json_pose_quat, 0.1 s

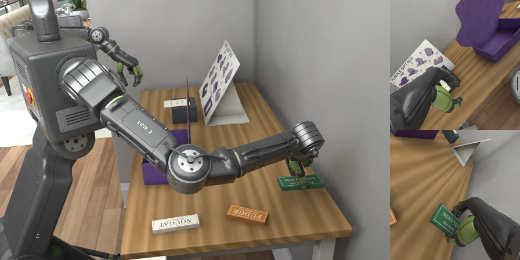R 503 -485 86, 22 -10 -97, 50 87 2, 47, tips 15 12 124, 24 74 126, 6 74 125, -10 42 56, -22 41 51. L 360 293 208, 1 0 -100, -70 71 -1, 26, tips 15 -27 124, 23 -67 125, 7 -68 126, -10 -40 66, -21 -38 59. Base. Camera -207 -1061 701, 48 75 -45, 82 -56 -6
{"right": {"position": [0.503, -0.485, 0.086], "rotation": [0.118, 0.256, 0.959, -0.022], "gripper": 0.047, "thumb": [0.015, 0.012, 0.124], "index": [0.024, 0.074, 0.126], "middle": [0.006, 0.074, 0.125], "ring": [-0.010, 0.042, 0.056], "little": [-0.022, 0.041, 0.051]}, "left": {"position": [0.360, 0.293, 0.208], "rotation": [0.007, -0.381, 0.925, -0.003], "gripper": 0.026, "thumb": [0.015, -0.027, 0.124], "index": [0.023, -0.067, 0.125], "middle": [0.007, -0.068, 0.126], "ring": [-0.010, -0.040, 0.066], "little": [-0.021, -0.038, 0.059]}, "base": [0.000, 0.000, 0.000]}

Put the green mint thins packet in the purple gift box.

{"right": {"position": [0.503, -0.485, 0.089], "rotation": [0.118, 0.256, 0.959, -0.021], "gripper": 0.032, "thumb": [0.016, 0.034, 0.121], "index": [0.023, 0.063, 0.123], "middle": [0.006, 0.063, 0.122], "ring": [-0.011, 0.042, 0.056], "little": [-0.021, 0.041, 0.051]}, "left": {"gripper": 0.025, "thumb": [0.014, -0.027, 0.124], "ring": [-0.010, -0.041, 0.065]}}
